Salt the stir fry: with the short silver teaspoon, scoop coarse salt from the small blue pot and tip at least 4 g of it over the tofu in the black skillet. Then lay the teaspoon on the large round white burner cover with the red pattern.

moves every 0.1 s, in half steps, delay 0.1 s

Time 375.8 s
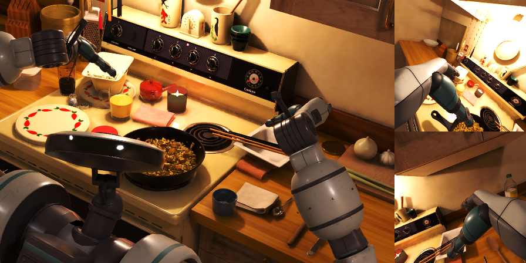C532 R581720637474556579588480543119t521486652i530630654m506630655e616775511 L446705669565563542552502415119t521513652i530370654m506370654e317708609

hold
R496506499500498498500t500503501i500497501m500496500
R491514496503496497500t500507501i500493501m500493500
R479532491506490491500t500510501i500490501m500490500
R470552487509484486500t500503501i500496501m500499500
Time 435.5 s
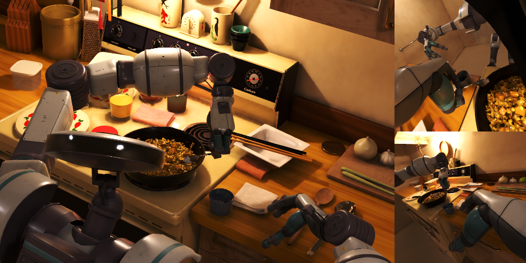C532 R566762568432570523523490597098t521499653i530617655m506617655e596745418 L530764651497599489475510596000t525451633i527431636m509446588e424724665

L439488560500486471500e392522504
L443488555502488466500e391528500
L446490541504492464500e394532497
L454488531504494462500i501504497e400532490
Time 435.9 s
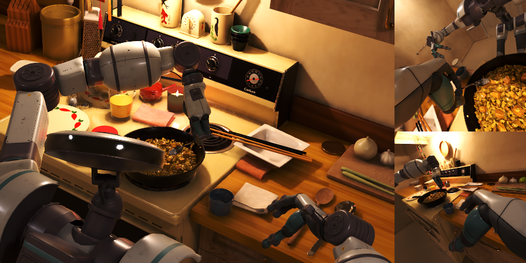C532 R566762568432570523523490597098t521499653i530617655m506617655e596744418 L517761664523597492468515594000t525451633i527431636m509446588e396730666

L463488520505498460500
L466490513507502461500
L468492507507504461500
L470490508509504461500
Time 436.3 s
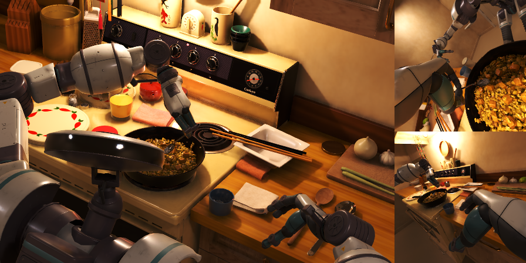C532 R566762569432570523523490597098t521499653i530617655m506617655e596744418 L510758668550587496473519594000t525451633i527431636m509446588e378738663

L470492506509504461500e427532477
Re500508498 L471490502509504461500
L472490498509502461500
L474492496511502461500
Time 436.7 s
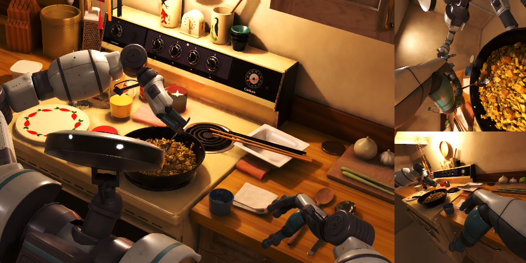C532 R566762568432570523523490597098t521499653i530617655m506617655e596745418 L505756668572570500481519596000t525451633i527431636m509446588e364745658

L477490495510502463500e443526473
L479494493509500467500e450520474
L485494495507500477500
L491496496504500484500
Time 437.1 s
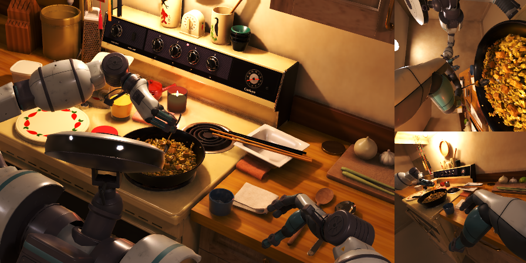C532 R566762568432570523523490597098t521499653i530617655m506617655e596745418 L502753668586551505485516598000t525451633i527431636m509446588e353750653

hold
hold
L500500500500502500500
hold
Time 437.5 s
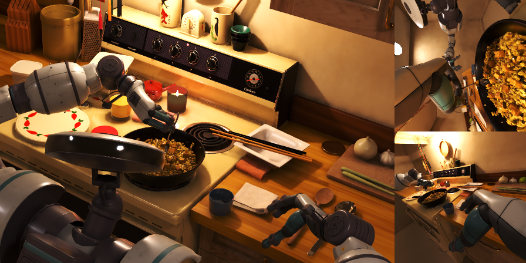C532 R566762569432570523523490597098t521499653i530617655m506617655e596745418 L501753667587548505486516598000t525451633i527431636m509446588e352751652

hold
hold
hold
hold
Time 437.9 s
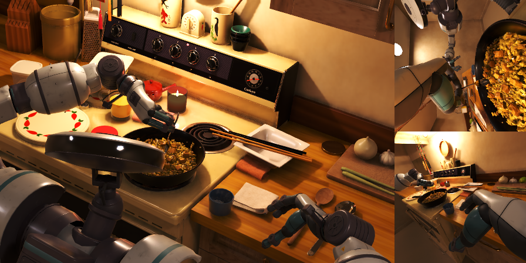C532 R566762569432570523523490597098t521499653i530617655m506617655e596745418 L501753667587548505486516598000t525451633i527431636m509446588e352751652

hold
hold
hold
hold
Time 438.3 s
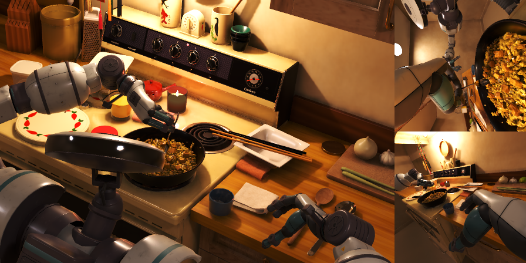C532 R566762569432570523523490597098t521499653i530617655m506617655e596745418 L501753667587548505486516598000t525451633i527431636m509446588e352751652

hold
hold
hold
hold
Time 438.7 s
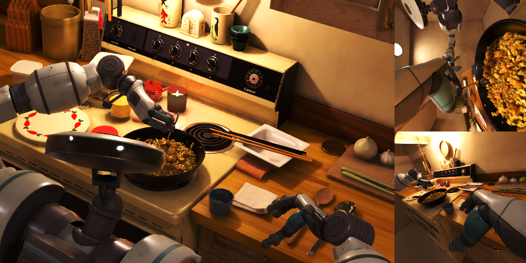C532 R566762569432570523523490597098t521499653i530617655m506617655e596745418 L501753667587548505486516598000t525451633i527431636m509446588e352751652

hold
hold
hold
hold
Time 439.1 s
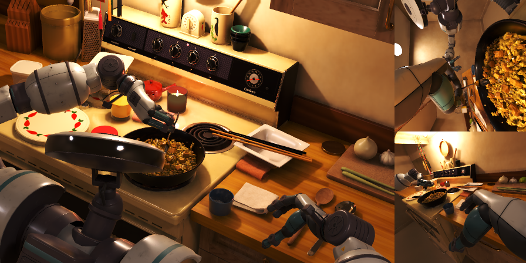C532 R566762569432570523523490597098t521499653i530617655m506617655e596745418 L501753667587548505486516598000t525451633i527431636m509446588e352751652

hold
hold
hold
hold
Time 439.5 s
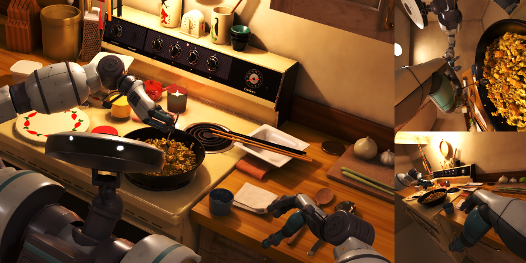C532 R566762569432570523523490597098t521499653i530617655m506617655e596745418 L501753667587548505486516598000t525451633i527431636m509446588e352751652

hold
hold
hold
hold
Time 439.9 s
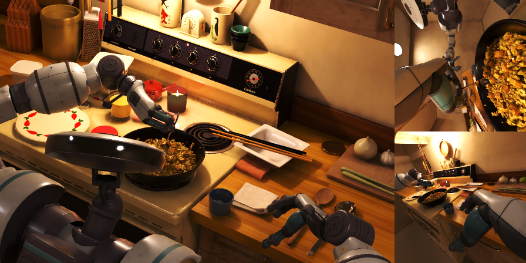C532 R566762569432570523523490597098t521499653i530617655m506617655e596745418 L501753667587548505486516598000t525451633i527431636m509446588e352751652

hold
hold
hold
hold
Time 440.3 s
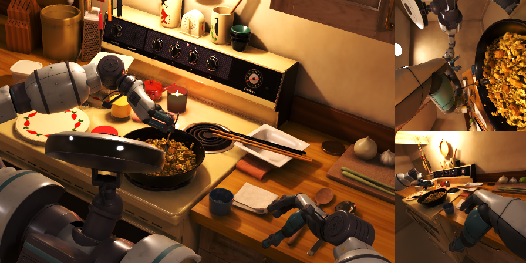C532 R566762569432570523523490597098t521499653i530617655m506617655e596745418 L501753667587548505486516598000t525451633i527431636m509446588e352751652

hold
hold
hold
hold
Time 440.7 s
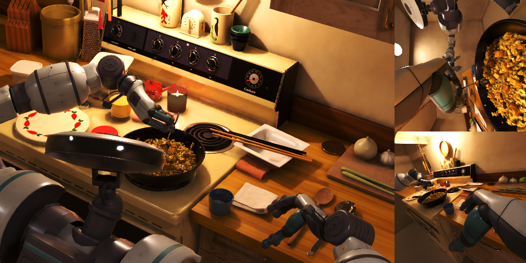C532 R566762569432570523523490597098t521499653i530617655m506617655e596745418 L501753667587548505486516598000t525451633i527431636m509446588e352751652

hold
hold
hold
hold
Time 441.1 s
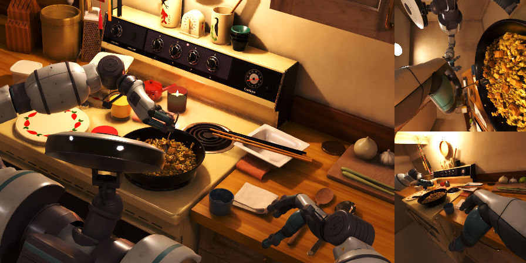C532 R566762569432570523523490597098t521499653i530617655m506617655e596745418 L501753667587548505486516598000t525451633i527431636m509446588e352751652

hold
hold
hold
hold
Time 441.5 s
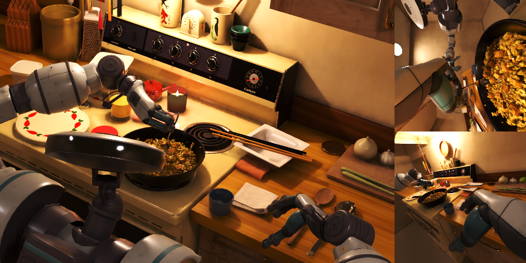C532 R566762569432570523523490597098t521499653i530617655m506617655e596745418 L501753667587548505486516598000t525451633i527431636m509446588e352751652

hold
hold
hold
hold
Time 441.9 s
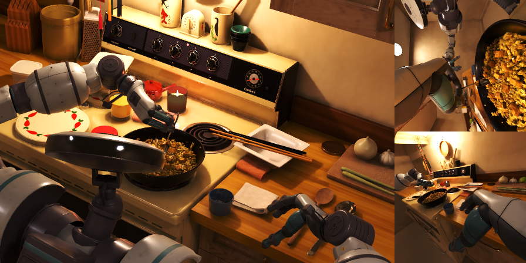C532 R566762569432570523523490597098t521499653i530617655m506617655e596745418 L501753667587548505486516598000t525451633i527431636m509446588e352751652

hold
hold
hold
hold
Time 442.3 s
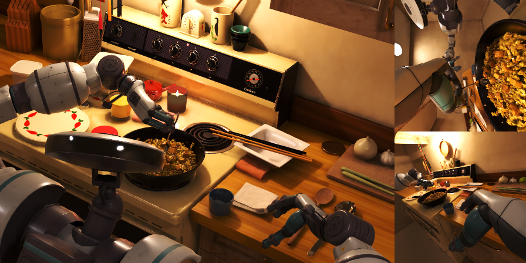C532 R566762569432570523523490597098t521499653i530617655m506617655e596745418 L501753667587548505486516598000t525451633i527431636m509446588e352751652

hold
hold
hold
hold
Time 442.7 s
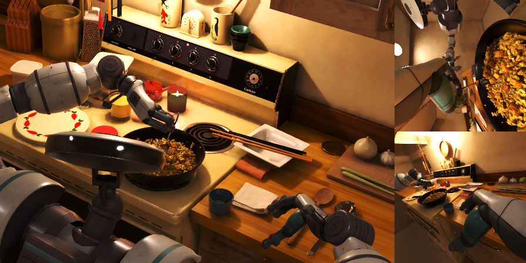C532 R566762569432570523523490597098t521499653i530617655m506617655e596745418 L501753667587548505486516598000t525451633i527431636m509446588e352751652

hold
hold
hold
hold
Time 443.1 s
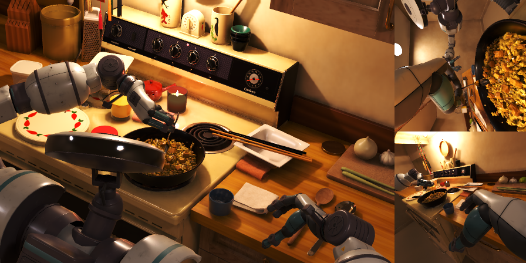C532 R566762569432570523523490597098t521499653i530617655m506617655e596745418 L501753667587548505486516598000t525451633i527431636m509446588e352751652

hold
hold
hold
hold
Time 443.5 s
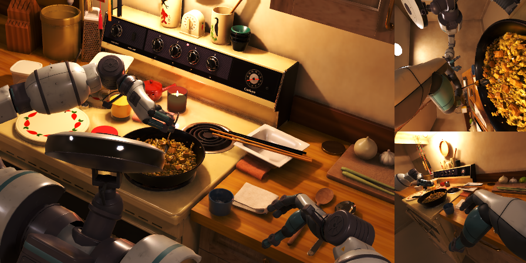C532 R566762569432570523523490597098t521499653i530617655m506617655e596745418 L501753667587548505486516598000t525451633i527431636m509446588e352751652

hold
hold
hold
hold
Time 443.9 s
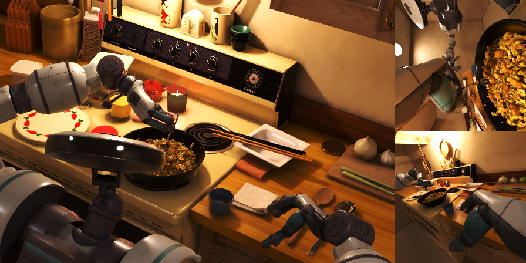C532 R566762569432570523523490597098t521499653i530617655m506617655e596745418 L501753667587548505486516598000t525451633i527431636m509446588e352751652

hold
hold
hold
hold
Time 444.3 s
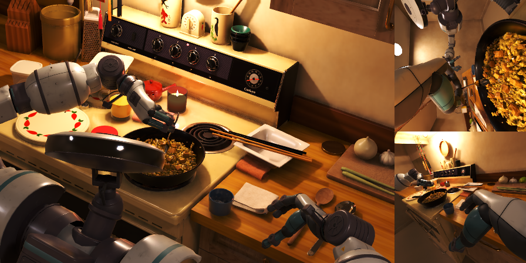C532 R566762569432570523523490597098t521499653i530617655m506617655e596745418 L501753667587548505486516598000t525451633i527431636m509446588e352751652

hold
hold
hold
hold
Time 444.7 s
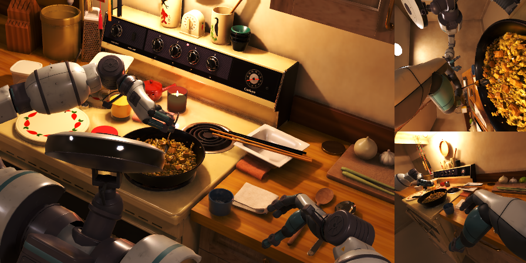C532 R566762569432570523523490597098t521499653i530617655m506617655e596745418 L501753667587548505486516598000t525451633i527431636m509446588e352751652

hold
hold
hold
hold
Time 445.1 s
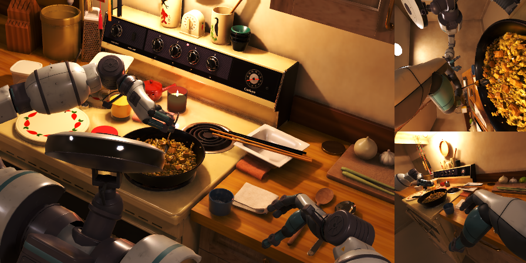C532 R566762569432570523523490597098t521499653i530617655m506617655e596745418 L501753667587548505486516598000t525451633i527431636m509446588e352751652

hold
hold
hold
hold
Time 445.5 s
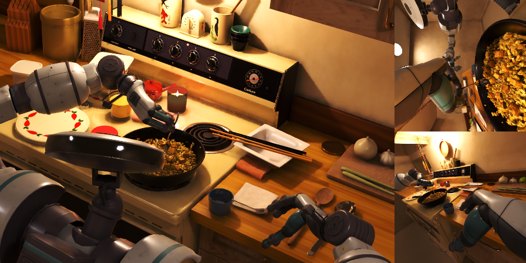C532 R566762569432570523523490597098t521499653i530617655m506617655e596745418 L501753667587548505486516598000t525451633i527431636m509446588e352751652

hold
hold
hold
hold
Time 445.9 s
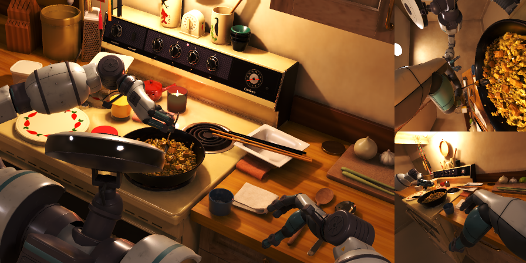C532 R566762569432570523523490597098t521499653i530617655m506617655e596745418 L501753667587548505486516598000t525451633i527431636m509446588e352751652

hold
hold
hold
hold
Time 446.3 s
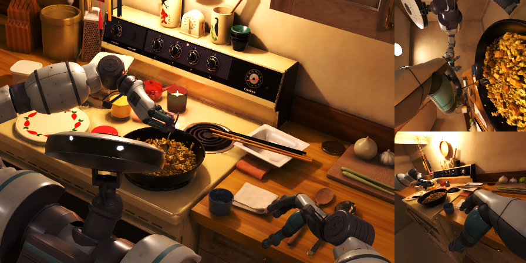C532 R566762569432570523523490597098t521499653i530617655m506617655e596745418 L501753667587548505486516598000t525451633i527431636m509446588e352751652

hold
hold
hold
hold
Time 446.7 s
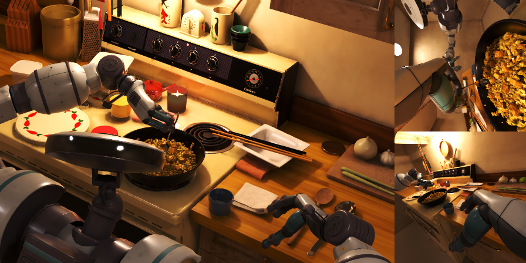C532 R566762569432570523523490597098t521499653i530617655m506617655e596745418 L501753667587548505486516598000t525451633i527431636m509446588e352751652

hold
hold
hold
hold
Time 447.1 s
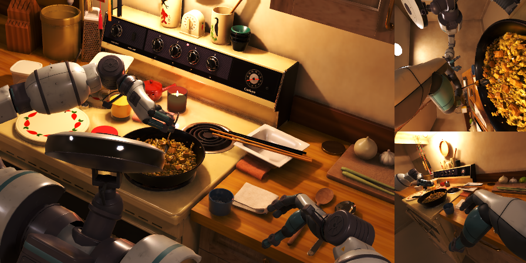C532 R566762569432570523523490597098t521499653i530617655m506617655e596745418 L501753667587548505486516598000t525451633i527431636m509446588e352751652

hold
hold
hold
hold
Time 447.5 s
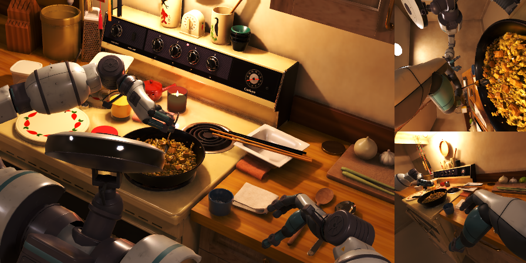C532 R566762569432570523523490597098t521499653i530617655m506617655e596745418 L501753667587548505486516598000t525451633i527431636m509446588e352751652

hold
hold
hold
hold
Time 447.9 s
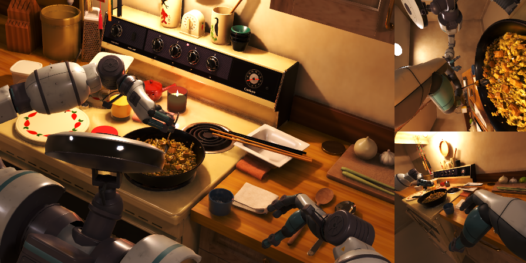C532 R566762569432570523523490597098t521499653i530617655m506617655e596745418 L501753667587548505486516598000t525451633i527431636m509446588e352751652

hold
hold
hold
hold
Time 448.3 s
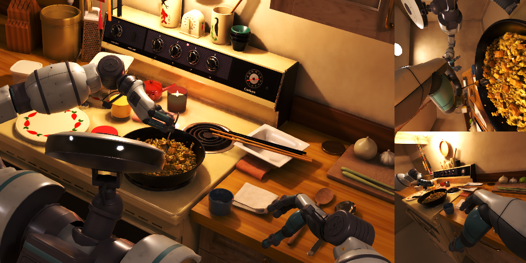C532 R566762569432570523523490597098t521499653i530617655m506617655e596745418 L501753667587548505486516598000t525451633i527431636m509446588e352751652

hold
L515496489499498504500
L532492476498496510500
L559484456494496517500e548474525
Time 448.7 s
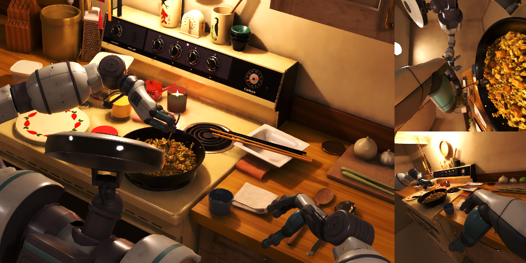C532 R566762569432570523523490597098t521499653i530617655m506617655e596745418 L503752666586550505485516598000t525451633i527431636m509446588e353751653

L579478442493494523500e563456531
L589480432490492526500e580446535
L592488430489490530500e587450534
L593500431487488530500e598446530
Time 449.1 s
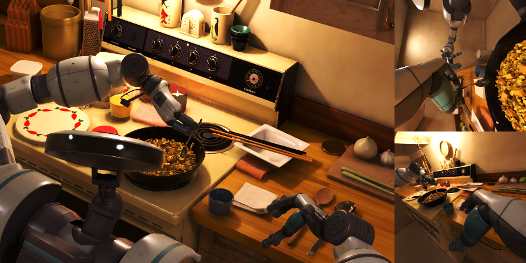C532 R566762568432570523523490597098t521499653i530617655m506617655e596744418 L519750654576564505477519596000t525451633i527431636m509446588e366743659

L593508433487488530500e597442526
Re500500500 L589516432488488526500e595446515
L583526433491488523500e589460514
L574524437495492513500e576468509
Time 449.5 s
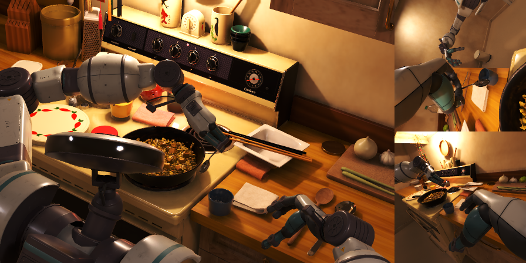C532 R566761569432570523523490597098t521499653i530617655m506617655e596745418 L539753638559581505464521591000t525451633i527431635m509446588e391729665

L560540442496494507500e564482506
L544548459497496503500e544500506
L530558474497498503500e534512506
L514564491e517524508
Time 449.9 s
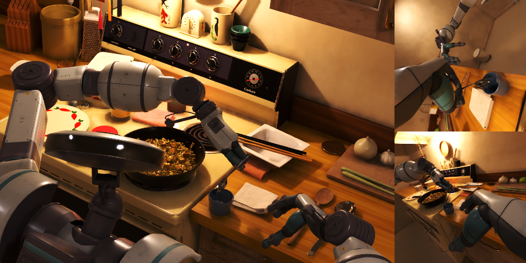C532 R566762568432570523523490597098t521499653i530617655m506617655e596745418 L549763629554584505460521589000t525451633i527431635m509446588e402728666

L507558497e503526505
L500546502e499526504
R498500500 L500538500500500502500e503516503
L500528500496500507500e508506502
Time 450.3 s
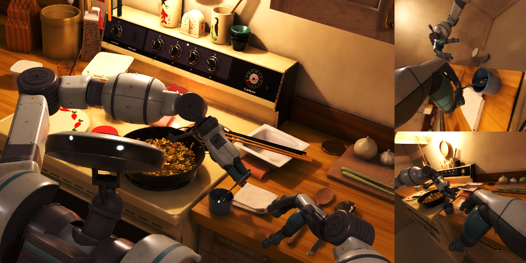C532 R566762568432570523523490597098t521499653i530617655m506617655e596745418 L550772628554584504460521589000t525451633i527431635m509446588e403732667

L498520500495500511500
L496516499495498515500
L493514496494498517500
L493510494494498519500
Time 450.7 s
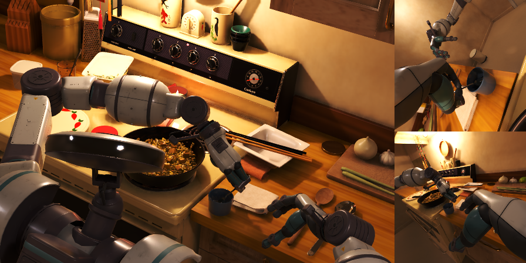C532 R566762569432570523523490597098t521499653i530617655m506617655e596745418 L549777628545589501457521588000t524451633i527431635m509446588e406731667

L497510497493498521500
L503506503492496525500
L507504504492498527500e542470495
L512504501495506521500
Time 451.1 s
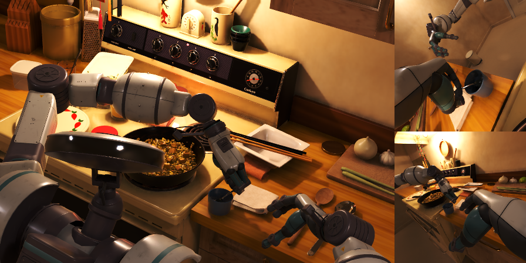C532 R566762568432570523523490597098t521499653i530617655m506617655e596745418 L548778628532595497453518586000t524451633i527431635m509446588e410729666

L513500497497514512500
L512496490498524500500
L511494486500532492500
L510494484501536488500e536528502
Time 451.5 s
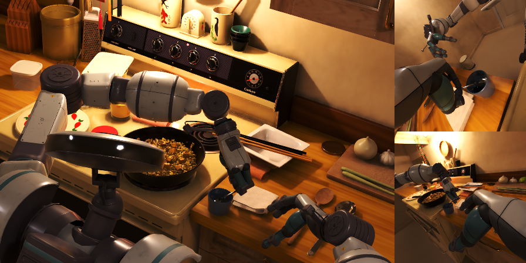C532 R566762569432570523523490597098t521499653i530617655m506617655e596745418 L550778626527596491467518592000t524451633i527431635m509446588e421730666

L510494484501536488500e537522500
L507494485501534486500e524528501
L503496488500530482500e512530503
L494502492499520479500
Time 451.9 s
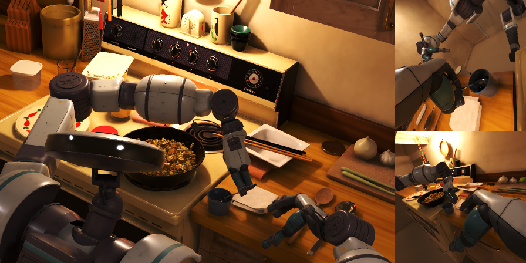C532 R566762568432570523523490597098t521499653i530617655m506617655e596745418 L552777622534593484492520598000t524451633i527431635m509446588e426736667

L491504496498510481500
L488508497499504494500
L492510500501500506500
L496510499502496517500
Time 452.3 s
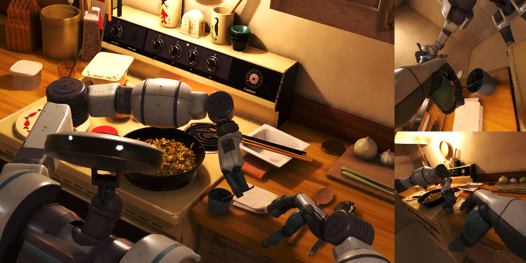C532 R566762568432570523523490597098t521499653i530617655m506617655e596745418 L550777622539590482498520598000t524451633i527431635m509446588e423739667

L502510500503496523500
L506506501504496528500e547462490
L512506501505496532500
L515506499507496534500
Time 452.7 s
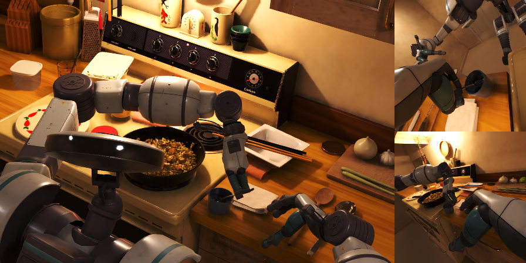C532 R566762569432570523523490597098t521499653i530617655m506617655e596745418 L550779622524596485492518598000t524451633i527431635m509446588e428734666

L515506499507498532500
L512502501506498530500t501496498e555466482
L512498501504496528500
L512486501505498524500
